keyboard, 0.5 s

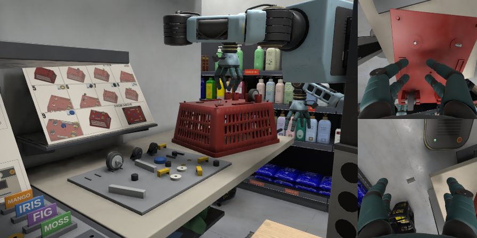R 582 257 1270, 0 100 0, -85 0 -52, 112, tips 19 -66 131, 19 66 131, -19 66 131, -19 -66 131. L 198 51 1085, -3 100 6, -62 -6 78, 33, tips 19 25 131, 19 -25 131, -19 -25 131, -19 24 131. Base. Camera 303, 0 17 99, 100 0 0

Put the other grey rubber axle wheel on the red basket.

L> a111 f15 s66 i4 q4 j3 x1
